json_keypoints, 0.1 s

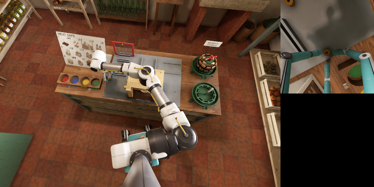R 644 149 58, 0 0 -100, -16 99 0, 33, tips 0 -23 199, 20 11 199, -20 11 199. Base. Camera 55 -14 1072, 35 -7 -93, -21 -98 0
{"arm": {"points": [643.9, 148.6, 177.7, 648.1, 122.6, 57.7, 639.5, 174.6, 57.7], "thumb": [0.0, -22.9, 198.9], "index": [19.9, 11.0, 199.2], "middle": [-19.6, 11.5, 199.3]}, "base": [0.0, 0.0, 0.000]}

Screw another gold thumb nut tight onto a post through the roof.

{"arm": {"points": [644.2, 148.2, 158.4, 648.4, 122.2, 38.4, 639.8, 174.2, 38.4], "index": [19.9, 11.2, 199.2], "middle": [-19.9, 11.9, 198.9]}, "base": [0.0, -0.1, 0.000]}
